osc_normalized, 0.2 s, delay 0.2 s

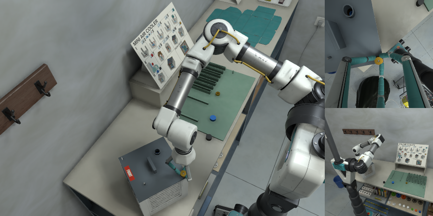R 360 95 219, 0 0 -100, -97 -25 -1, 19, tips 0 -17 197, 16 -2 197, -6 14 197. Base. Camera 146 506 1217, 36 -52 -78, -87 -49 -7

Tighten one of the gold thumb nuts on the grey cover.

[0.000, -0.004, 0.000, 0.000, 0.000, 0.000, 0.46, 0.000, 0.003, -0.002, -0.008, 0.020, -0.004, 0.003, -0.026, -0.019, 0.000, -0.002, 0.000]
